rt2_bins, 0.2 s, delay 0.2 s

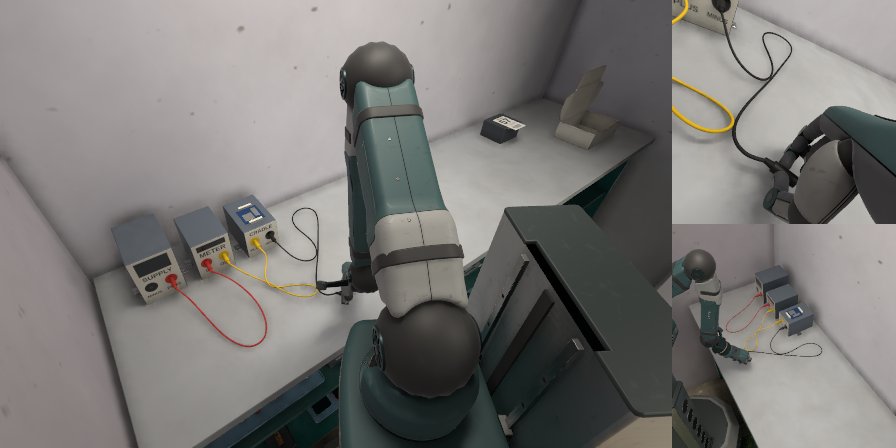R 133 -350 21, 14 4 -99, -10 -99 -5, 0, tips 18 35 105, 19 55 107, 7 45 63. Base. Camera 189 206 758, -4 -75 -66, -100 5 1

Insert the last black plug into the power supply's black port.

0 160 125 141 138 144 174 255 129 128 128 129 128 128 128 127 129 128 128 128
